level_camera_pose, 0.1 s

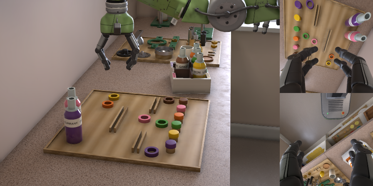R 479 371 1455, 0 100 0, -76 0 -65, 126, tips 18 -74 147, 18 74 147, -18 74 147, -18 -74 147. L -62 393 1111, 0 100 0, -100 0 -3, 45, tips 18 30 147, 18 -31 147, -18 -31 147, -18 30 146. Base. Camera 591, 0 40 92, 100 0 0
R620593614500600500424500435126t500500500i500500500m500500500r500500500 L484598528500600500400500497045t500500500i500500500m500500500r500500500 B500500500

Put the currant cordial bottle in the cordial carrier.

L473599518500600500400500496045m500499500
